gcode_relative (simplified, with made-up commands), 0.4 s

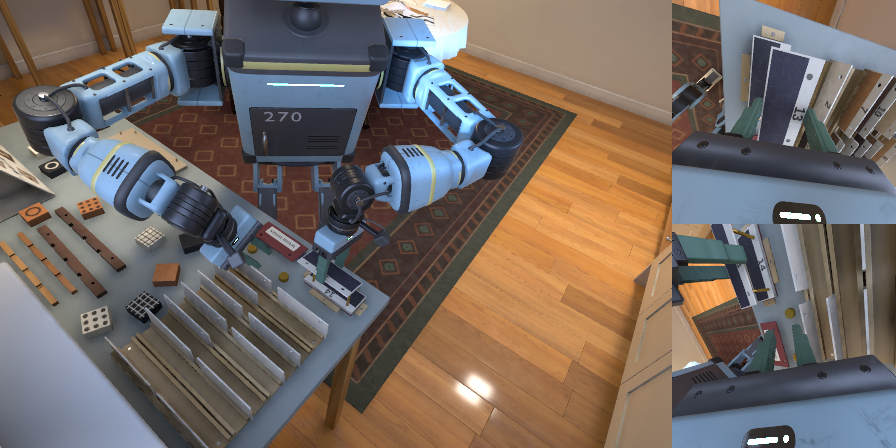R 457 -111 117, -19 50 -84, 57 -64 -51, 24. L 479 38 90, 13 -14 -98, 68 -70 19, 57. Base. Camera 993 -70 767, -69 14 -71, 12 99 8

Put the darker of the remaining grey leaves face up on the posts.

T1 G91 G1 X-40.0 Y-38.5 Z-18.3 A-22.2 B-8.5 C5.6 S24.3
T2 G91 G1 X-7.3 Y15.7 Z-16.4 A6.3 B6.1 C0.5 S51.1
